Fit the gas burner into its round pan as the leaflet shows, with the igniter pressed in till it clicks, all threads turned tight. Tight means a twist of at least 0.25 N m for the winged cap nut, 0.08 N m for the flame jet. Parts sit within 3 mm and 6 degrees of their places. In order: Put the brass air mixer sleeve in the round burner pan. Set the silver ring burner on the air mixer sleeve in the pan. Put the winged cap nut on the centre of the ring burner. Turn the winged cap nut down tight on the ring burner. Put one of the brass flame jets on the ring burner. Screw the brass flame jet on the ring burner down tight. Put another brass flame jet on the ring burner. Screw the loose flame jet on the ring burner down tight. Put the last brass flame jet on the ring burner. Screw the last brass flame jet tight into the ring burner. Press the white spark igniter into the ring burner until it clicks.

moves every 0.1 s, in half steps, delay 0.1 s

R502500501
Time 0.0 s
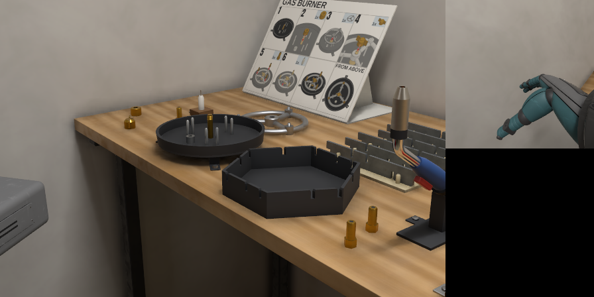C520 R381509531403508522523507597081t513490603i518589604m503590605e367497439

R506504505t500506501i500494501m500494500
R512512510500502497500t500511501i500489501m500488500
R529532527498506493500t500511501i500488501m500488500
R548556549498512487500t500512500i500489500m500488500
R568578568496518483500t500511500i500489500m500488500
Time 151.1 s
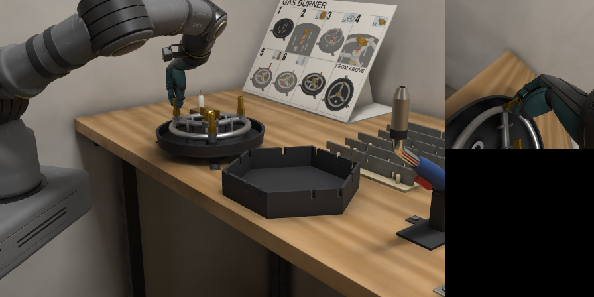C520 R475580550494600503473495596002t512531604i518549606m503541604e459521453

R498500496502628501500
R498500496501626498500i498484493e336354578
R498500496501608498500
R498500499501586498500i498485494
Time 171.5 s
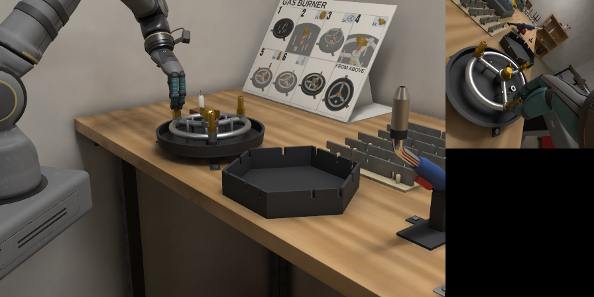C520 R474581550500600500537500407008t513529604i518552606m503548605e441509503

Rt500496500i500504500m500504500
Rt500493500i500506500m500508500
R500500500t500495500i500504500
R500500500500498500500
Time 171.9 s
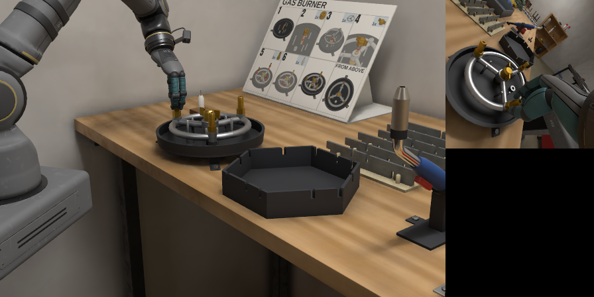C520 R474581550500600500537500407020t512524604i518557606m503554605e441509503

R500500500500482500500
R501500498500458500500t500499500m501501500
R500504497500424500500i500499500e480462459
R498506499501394498500
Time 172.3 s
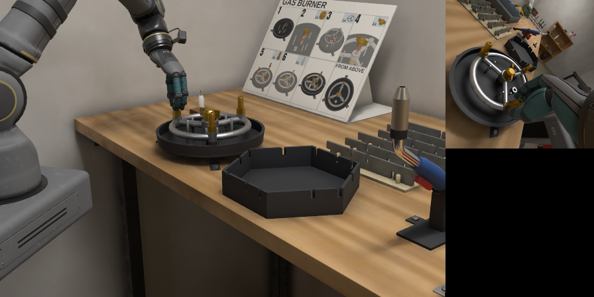C520 R474581550500600500556500417022t512523604i518557606m503556605e439506500

R500508497501376498500
R498510499500368500500
R500510497500366500500e436450424
R501512498500366500500
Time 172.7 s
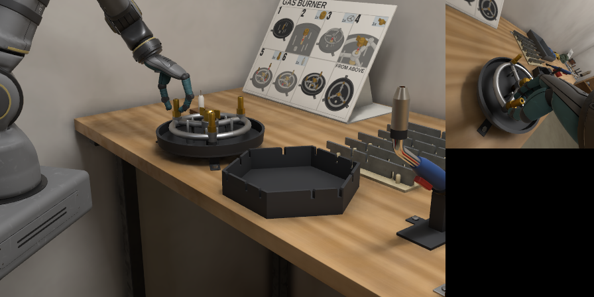C520 R474583550500600500598500479021t512522604i518556606m504556605e430496487

R500512497500368500500
R497510500499370502500
R497508500500378503500
R503504503502390501500e535506443
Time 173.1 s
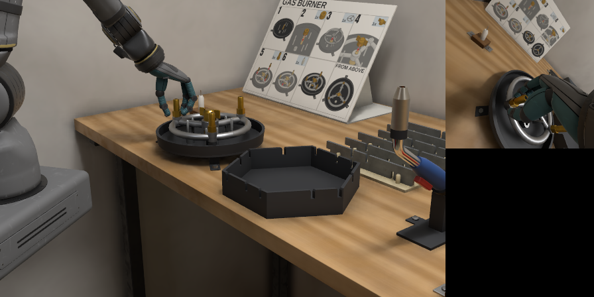C520 R473585549499600498584502555022t512522604i518557606m504556605e421492479

R506500502504398498500t500502500i500498499m500499500
R506496502504392498500t500504500m500501500e642566377
R507492501506382500500i500499500e658604367
R507492501504386501500t500504500i500501500e646626390
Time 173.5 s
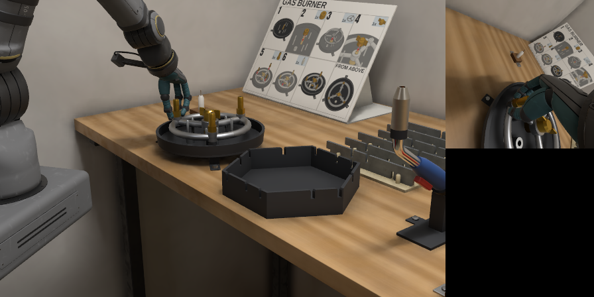C520 R474585549500600499525501597018t513526604i518556605m504557605e441500462

R504496501504402501500t500503500e615626430
R502500501502432501500t500503500
R500502500500462500500t500501500i500499500
R500500500500500500500t501508497i499494498m500497499
